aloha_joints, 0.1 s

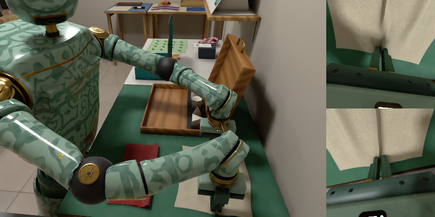R joints 87 17 -67 56 104 -116 -24, 659 -169 794, 0 -1 -100, 99 13 0, 7. L joints 88 5 -71 56 104 -115 2, 632 49 794, 0 -1 -100, -99 -12 0, 7. Torso joints 199. Base. Camera 623 -548 1360, -23 79 -56, 96 28 -1
[1.534, 0.091, -1.238, 0.971, 1.821, -2.001, 0.032, 0.07, 1.518, 0.301, -1.171, 0.984, 1.819, -2.027, -0.423, 0.06, 0.199, 0.000, 0.000, 0.000]

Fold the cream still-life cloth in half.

[1.529, 0.088, -1.238, 0.959, 1.811, -1.990, 0.026, 0.07, 1.516, 0.295, -1.171, 0.967, 1.819, -2.028, -0.442, 0.02, 0.198, 0.000, 0.000, 0.000]
